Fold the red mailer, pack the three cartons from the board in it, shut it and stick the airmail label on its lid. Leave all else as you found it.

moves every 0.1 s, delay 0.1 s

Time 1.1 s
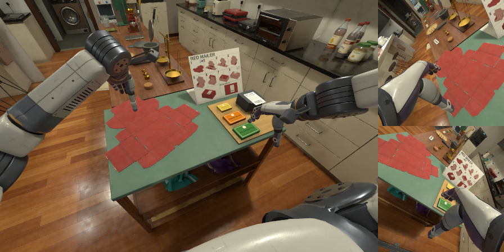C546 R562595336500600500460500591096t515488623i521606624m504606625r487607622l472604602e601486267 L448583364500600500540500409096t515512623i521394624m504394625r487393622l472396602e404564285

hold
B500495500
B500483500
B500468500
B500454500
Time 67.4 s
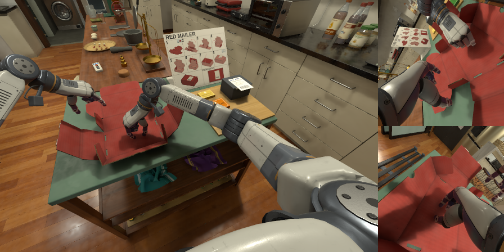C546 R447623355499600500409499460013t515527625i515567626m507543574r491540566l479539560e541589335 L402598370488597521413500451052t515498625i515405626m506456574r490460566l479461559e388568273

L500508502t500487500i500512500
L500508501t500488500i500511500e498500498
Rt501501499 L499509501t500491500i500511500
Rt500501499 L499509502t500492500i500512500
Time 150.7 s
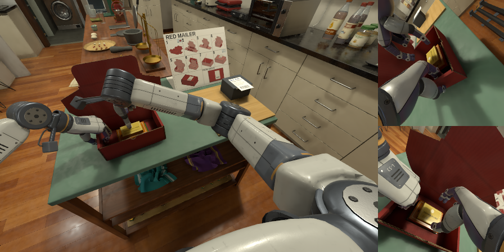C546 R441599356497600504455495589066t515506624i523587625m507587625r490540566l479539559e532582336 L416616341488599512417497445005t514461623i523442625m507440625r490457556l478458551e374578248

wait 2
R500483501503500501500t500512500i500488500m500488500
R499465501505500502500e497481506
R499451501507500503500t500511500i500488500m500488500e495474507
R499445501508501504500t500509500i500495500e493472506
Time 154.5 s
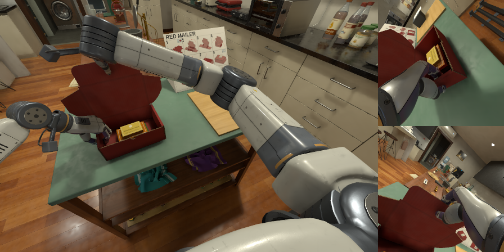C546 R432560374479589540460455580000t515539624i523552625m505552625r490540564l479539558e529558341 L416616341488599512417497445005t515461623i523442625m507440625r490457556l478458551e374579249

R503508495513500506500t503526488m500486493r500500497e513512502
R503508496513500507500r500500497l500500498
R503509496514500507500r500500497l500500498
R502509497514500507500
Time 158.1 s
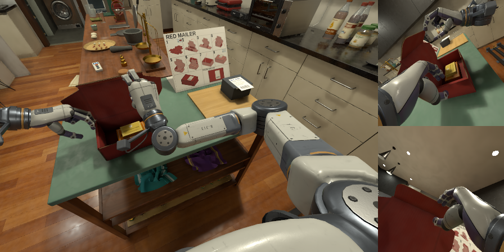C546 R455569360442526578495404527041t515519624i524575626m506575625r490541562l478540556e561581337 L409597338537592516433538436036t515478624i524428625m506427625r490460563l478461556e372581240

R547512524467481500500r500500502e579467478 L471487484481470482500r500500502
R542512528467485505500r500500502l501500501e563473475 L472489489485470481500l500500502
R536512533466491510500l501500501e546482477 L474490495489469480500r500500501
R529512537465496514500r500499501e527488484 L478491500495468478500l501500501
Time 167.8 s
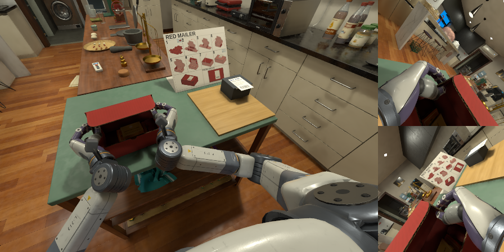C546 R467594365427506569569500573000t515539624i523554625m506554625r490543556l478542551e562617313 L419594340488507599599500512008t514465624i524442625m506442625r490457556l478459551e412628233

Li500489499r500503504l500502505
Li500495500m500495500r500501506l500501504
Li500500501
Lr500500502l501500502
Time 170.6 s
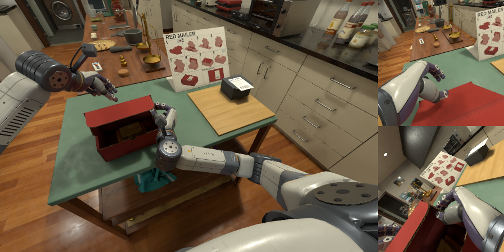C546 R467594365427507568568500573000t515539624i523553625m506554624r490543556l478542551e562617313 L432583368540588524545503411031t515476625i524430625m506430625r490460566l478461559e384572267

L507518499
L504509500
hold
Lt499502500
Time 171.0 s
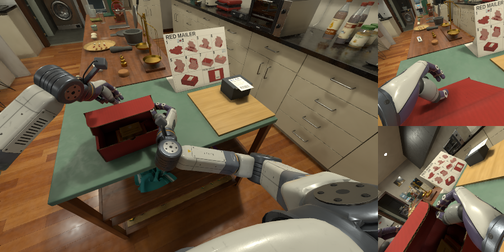C546 R467594365427507568568500573000t515539624i523553625m506554624r490543556l478542551e562617313 L434589368540588524545503411029t516474625i524430625m506430625r490460566l478461559e385577267

Lt499503500
Rt501504499i500497499m500497499
Rt500501500i500499500m500499500 Lt499504500
Rt500498500i500502500m500502500
Rt500496500i500504500m500504500
R498500500500500500500t500491500i501513501m500510500r500499502l500499501 Lt499505500
Rt500488500i501516499m500515500r500499504l500498504
Ri500511499m500511500r500498507l501497504 Lt498505501
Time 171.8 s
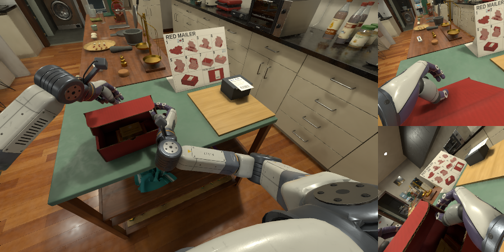C546 R467594364427507568568500573011t515534624i524560626m506559625r490542556l478542551e562617313 L435590368540588524545503411030t516475624i524430625m506430625r490460566l478461559e386577267

Rl501499505
Rt500498500r500500504
Ri500499501m500500501r500500502l500501503 Lt498505501
R505500495500498499500r500500502l500500502e507503496
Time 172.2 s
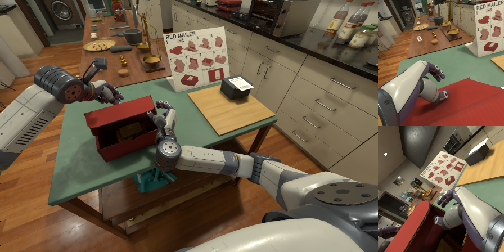C546 R467594364427507568568500573031t515525624i524571625m506570625r490540563l478539557e562617313 L435590368540588524545503411030t516475624i524430625m506430625r490460566l478461559e386577267

R514499483499493499500r500500502e522507487 Lt498505501
R522497477498489498500l501500501e539501486
R526496478498486497500l501500501e550487493 Lt497505500
R528495488497483494500e560470502
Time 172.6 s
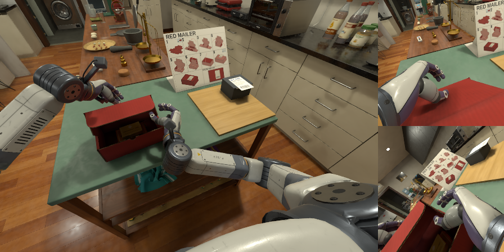C546 R472594358421509561561500579031t515524624i524570626m506570626r490540566l478539559e570618309 L435589368541588524545503411032t515477625i524430625m506430625r490460566l478461559e386577267

R528493501496479490500e568450509
R526488510495476486500
R523483514495475484500
R516476512498477482500 L499504499
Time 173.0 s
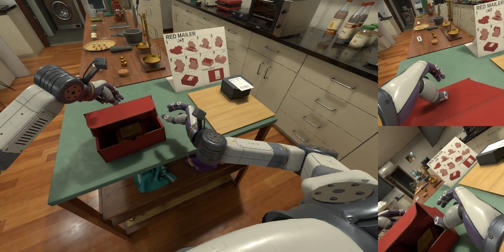C546 R483591356409524535536498593031t515524624i524569626m506570626r490541566l479539560e597599312 L435589368540588524545503411032t514477624i524430625m506430625r490460566l478461559e386577267

R507467509505482480500 L499512499t499503501
R497462504510485479500 L499518500
R491459503512486478500 L500519500
R485460501513487478500 L500518500
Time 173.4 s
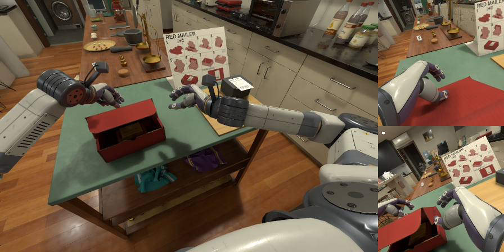C546 R486580359413549512507488599031t515524624i524569626m506570626r490541566l479539560e607576317 L434593368540588524545503411030t515475624i524430625m506430625r490460566l478461559e386579266

R478465496514488479500e470479529 L501516500
R468474492514491480500e460484533 L497513506500500499500
R459483489515495483500e447490534 L490509519500500497500t497506500
R454490487516497485500e438492531 L484505529500500496500
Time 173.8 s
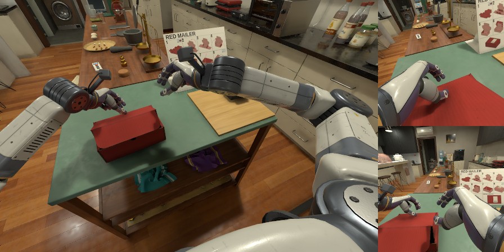C546 R478566357430571511483469594031t515524624i524569626m506570626r490541566l479539560e594566329 L434598369541588524545503411031t516476625i524430625m506430625r490460566l478461559e386581265

R452493486517497485500e436490527 L483501531501500495500t497503500
R454495486516497486500e441488521 L486504525501500496500t499500500
R460501487515497489500e449491512 L490512515t501497500
R468507489514497493500e462497506 L493518507t502496500
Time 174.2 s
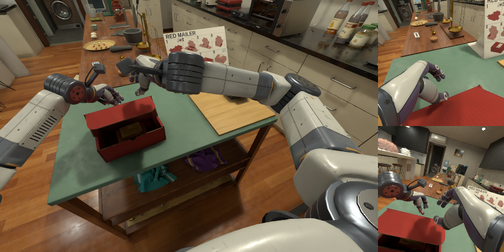C546 R459562352447581526470454583031t515524624i524569626m506570626r490541566l479539560e569562340 L428599380547585523545500411035t513480625i524430625m506430625r490460566l478461559e390580270

R478513493511497496500 L497521502
R487513496507498498500 L499517500
R495507498503499499500 L500509500
R499502499
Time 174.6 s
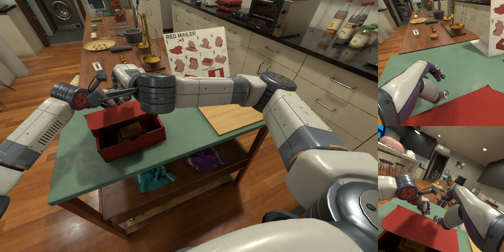C546 R448567349452579537463443574031t515524624i524569626m506570626r490541566l479539560e557562342 L426608382547585524545500411032t515477625i524430625m506430625r490460566l478461559e392583269

hold
hold
R499511495501500499500 L500500493500499499500
R498521489501500498500 L499499487500498499500
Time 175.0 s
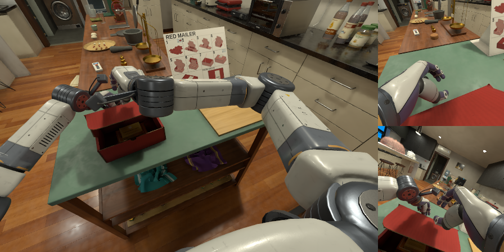C546 R448567349452579538463443573031t515524624i524569626m506570626r490541566l479539560e557563342 L426608382547585524545500411031t515477625i524430625m506430625r490460566l478461559e391584269

R497525485501501498500 L499500489500498500500
R497525486501501498500e491511499 Le496498497
R498525492e495511498
R499525499t500498501e502512498 Lt499503500
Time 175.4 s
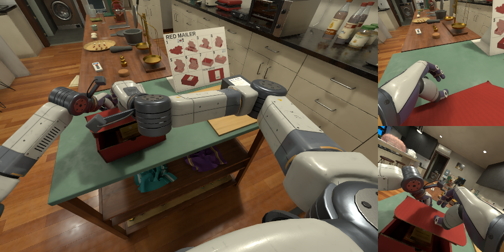C546 R447577344455580539462443572029t515525624i524569626m506570626r490541566l479539560e554568342 L426608378547585525547500412029t516474624i524430625m506430625r490460566l478461559e389584267

R498523503502500500500 L500501500
R498519505504500502500t501497501 Lt499504500
R498517504505500503500 Lt499505500
R499516503506500503500
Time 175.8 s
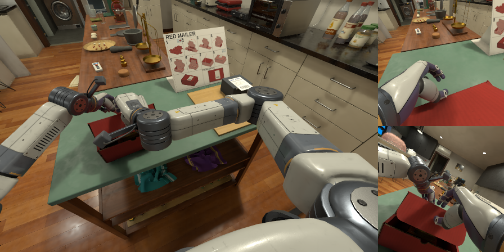C546 R447585344454579542462440571031t514524625i524569626m506570626r490541566l479539560e554573341 L426608378547585525547500412029t516474624i524430625m506430625r490460566l478461559e389584267

R501518500510500505500 Lt499506500
R503519496512500507500e507519494 Lt499506501
R503519495511500506500t500501500
R502516497508500504500 Lt498507501
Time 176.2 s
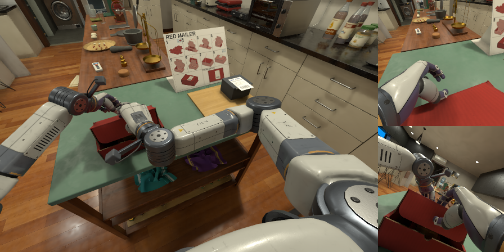C546 R447592343449569551467429562033t516522625i524570626m506570626r490541566l479539560e556580338 L426608378547585525547500412029t516474624i524430625m506430625r490460566l478461559e389584267

R501516498506500503500i500500499
R501514499504501502500m500500499 Lt498507501
R501509499497502497500t499502499
R500504499491503491500m500499499 Lt498508501
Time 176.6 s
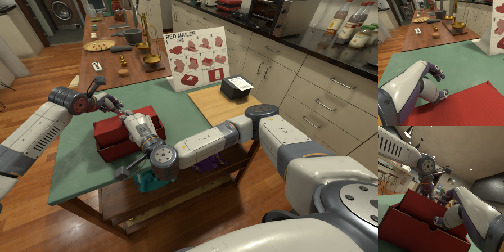C546 R448597341446561557470422555033t516522625i524570625m506571625r490541566l479539560e557585336 L426608378547585525547500412030t515475624i524430625m506430625r490460566l478461559e389584267

R500500499488504488500m500498500e487488506
R500500499487504488500t499505499m500498500
R500500498486504488500t500508499i499497500m500497499r500500498l500500498
R500500498486503488500r500500497
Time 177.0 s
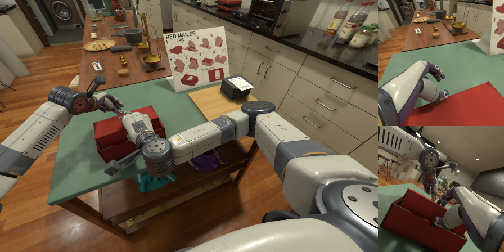C546 R449598340458577549463437568032t515524624i524570625m507572625r490541566l479539560e553582338 L426608378547585525547500412032t515477625i524430625m506430625r490460566l478461559e389584267

R500501499484502488500m500496500r500500497l500500497e489487504
R500503500481501488500t500503500i500498500m500496500r500500497 Lt499503500
R500503500479500489500r500500497l501501498 Lt499502500
R500504500480500490500t501500500r500500497l501501498 Lt499501500
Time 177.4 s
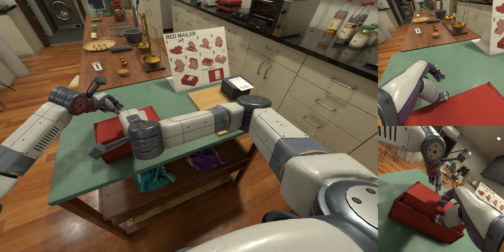C546 R449600339475592529456462582024t515530623i523568625m507570625r490540562l479539556e548578339 L426608378547585525547500412035t514480625i524430625m506430625r490460566l478461559e389584267

R500507500483500491500t500493501i501503500m499500500r500500505l500499504
R500511499487500493500 Lt499500500
R500511499i500502500
R500509500498500499500r500500501 Lt500499500
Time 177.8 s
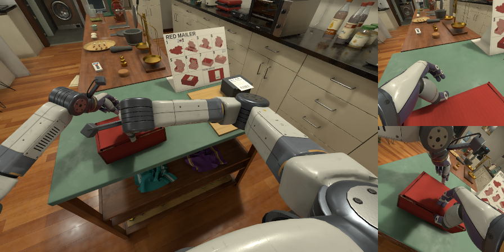C546 R450603338487599505453489588029t515526624i524570625m506571625r490540565l479539559e545577339 L426608378547585525547500412034t514479625i524430625m506430625r490460566l478461559e389584267

R501508500t500499500
R500507500m500498500e501501500
Re502499501 Lt501499500
R501506500
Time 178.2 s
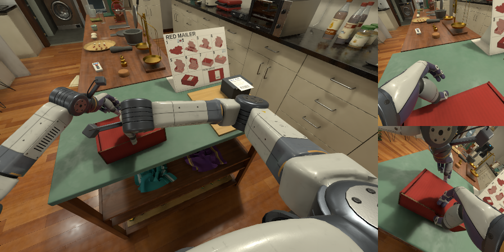C546 R449605338488599504453490588031t515524624i524570625m506571625r490540566l478539560e545578339 L426608378547585525547500412033t514478625i524430625m506430625r490460566l478461559e389584267

Lt501499500
Rm500498501
hold
Re498518494
Re495534488
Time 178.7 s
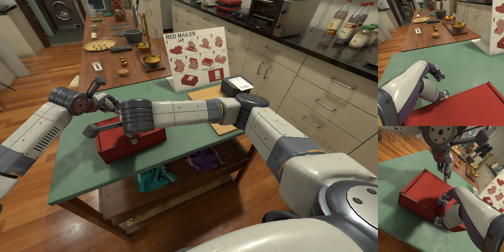C546 R450605338488599505453490588031t515524624i524570625m506571625r490540566l478539560e545577340 L426608378547585525547500412032t515477625i524430625m506430625r490460566l478461559e389584267

R500506499m500498501e492541483
Re491539481
Re490538479
Re488537477
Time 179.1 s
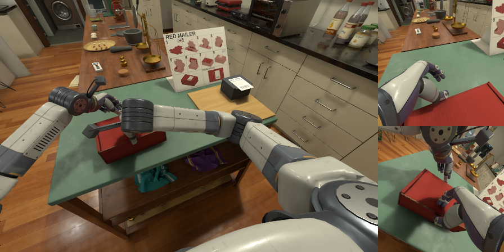C546 R449605338488599505453490588031t515524624i524570625m506570625r490540566l478539560e542591334 L426608378547585525547500412032t515477625i524430625m506430625r490460566l478461559e389584267

Rm500497501e487536475
R500506500t500501500e485534473
R502495500t500504500i500496500m500495500e489514487 L499491503500500502500
R504478501e495486509 L496476507500500505500
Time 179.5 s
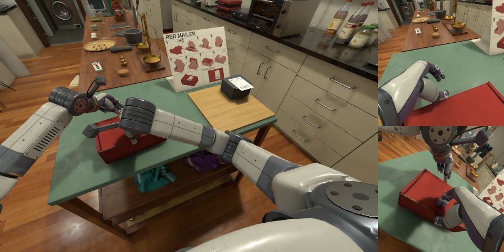C546 R449605338488599505453490588031t515524624i524570625m506570625r490540566l478539560e536605324 L426608378547585525547500412032t515477625i524430625m506430625r490460566l478461559e389584267

R513470507502500501500t500502500i500499500m500499500e508477519 L490468502500500508500
R526478512505501502500t500507498i500498499m500498499r500500498l501501498e524487513 L482469491499500508500
R537489516508501504500t500499500i500501500m500499500r501500500l501500500e540499505 L474473481499499507500
R542496520510501504500t500504499i500498500m500497499r500500499l500500499 L468475475499499507500
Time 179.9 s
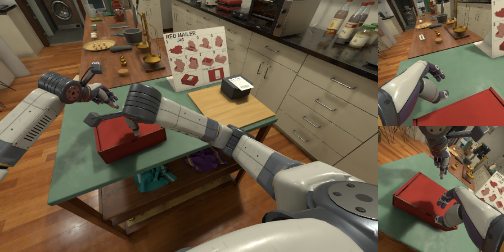C546 R455596340487599507453487588022t515529624i524567625m506566625r490540566l479539559e540600328 L421597378538589525547504412032t515477625i524430625m506430625r490460566l478461559e387577268

R548500522511501504500t501507499i500496500m500496499r500500497l500500498 L465477468499500507500
R552500524512502505500t501512497i499494499m500495498 L465477464499500507500
R555500525513502506500t499495501i500501500m500503501r500500502l500500502 L467482458498503509500
R556501526513501505500t499491502r500500502l500500502e575499471 L470487453498509513500e474487458
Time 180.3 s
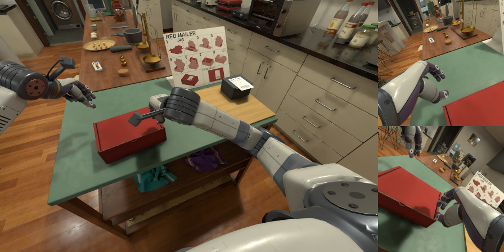C546 R475595350481595523457470585010t516537622i523562625m506561624r490540563l479539557e565602326 L407587365529593524547508412032t515477625i524430625m506430625r490460566l478461559e377572257

R557501526513501505500i501503501r500500502e575492465 L474493449498513515500
R556501525512502505500r500500501e573481463 L478497448499513515500
R556502526512502505500e571470460 L481499451499512514500
R557501527513502505500e565461457 L483500457498511513500
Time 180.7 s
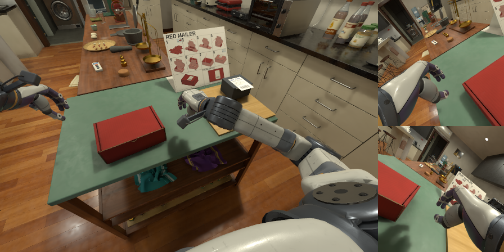C546 R499595362474587541461452579023t515528624i524566625m506566625r490540565l479539559e597598312 L394583344512597520531515406032t515477625i524430625m506430625r490460566l478461559e367568238

R551501523512502505500e552460461 L488501467498509509500
R540501518510501504500e537462471 L492500479499506506500
R533502516508501503500e526463480 L494500486499504504500
R532502516507501503500e520465483 L495501490499503503500
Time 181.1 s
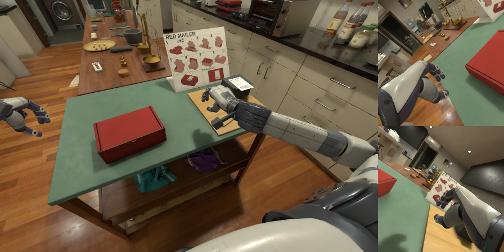C546 R520594373470577556467436570023t515528624i524565625m506566625r490540566l479539559e620581297 L388583329500598518517518403032t515477625i524430625m506430625r490460566l478461559e363565223

R531501515507501503500e514478483 L498501494
R531502514507501503500
R532502515507501503500
R539502519508501503500 L500500501
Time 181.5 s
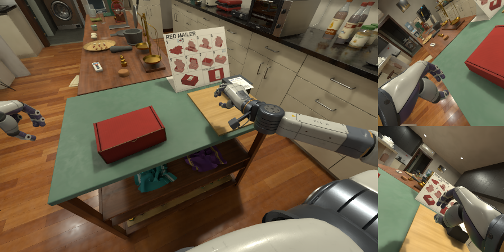C546 R533594379467569564470428563023t515528624i524565625m506566625r490540566l479539559e626573289 L387583326498598517514518402032t515477625i524430625m506430625r490460566l478461559e363564220

R548501523511502504500
R555502525512502505500
R557502526513502506500
R552503525513502505500
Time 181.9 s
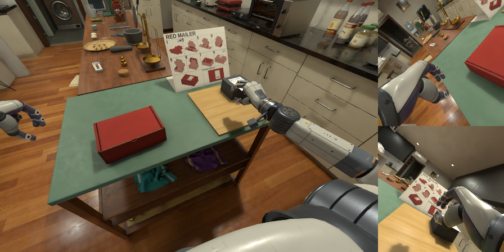C546 R553594389464557574476418552023t515528624i524565625m506566625r490540566l479539559e624591275 L387583326498598517514517402032t515477625i524430625m506430625r490460566l478461559e363564220

R546504523513502505500
R537508521511501505500
R529513522507501503500
R517519522
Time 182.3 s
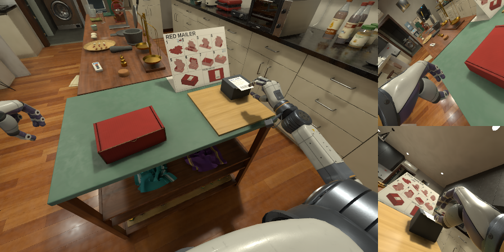C546 R573596399462540583484408537023t515528624i524565625m506566625r490540566l479539559e611610272 L387583326498598517514517402032t515477625i524430625m506430625r490460566l478461559e363564220

R504524520501500501500
R497520513
R497509505
hold
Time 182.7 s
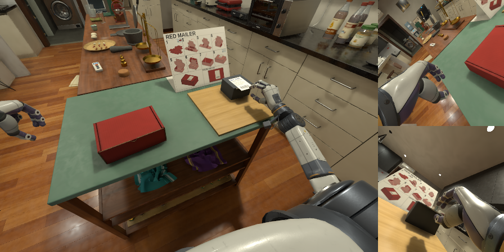C546 R576604407462537585485407534023t515528624i524565625m506566625r490540566l479539559e603616279 L387583326498599517514517402032t515477625i524430625m506430625r490460566l478461559e363564220

hold
hold
hold
hold
R501499500
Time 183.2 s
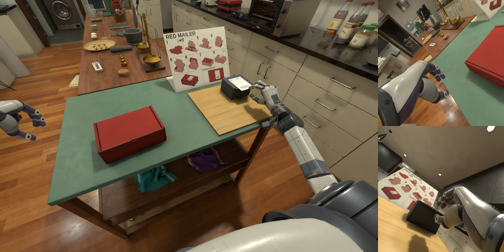C546 R576605407462537585485407534023t515528624i524565625m506566625r490540566l479539559e603616279 L387583326498598517514517402032t515477625i524430625m506430625r490460566l478461559e363564220

hold
R501500500
hold
hold
R494500510500502500500
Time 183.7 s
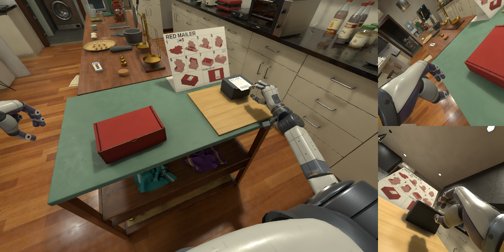C546 R577604407462537585485407534023t515528624i524565625m506566625r490540566l479539559e603616279 L387583326498599517514517402032t515477625i524430625m506430625r490460566l478461559e363564220

R488500519500503500500
R488500521
R492500517
R496500509
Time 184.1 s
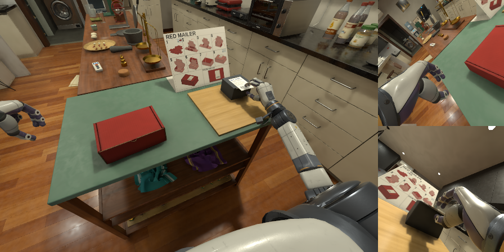C546 R573605415464537586486407535023t515528624i524565625m506566625r490540566l479539559e600617284 L387583326498599517514517402032t515477625i524430625m506430625r490460566l478461559e363564220

R499500503
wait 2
Rt500505500i500495500m500495500
hold
Rt500505500i500495500m500495500
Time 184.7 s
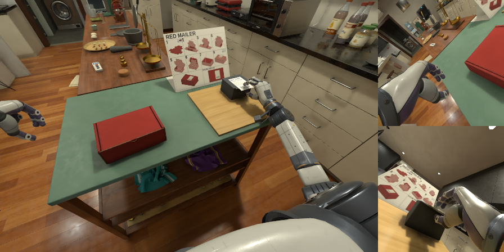C546 R572605416464537586486407535021t515529624i524564625m506565625r490540566l479539559e598616287 L387583326498598517514517402032t515477625i524430625m506430625r490460566l478461559e363564220

Rt500504500i500495500m500495500
Rt500504500i500495500m500495500
Rt500504500i500494500m500495500
Rt500504500i500494500m500495500
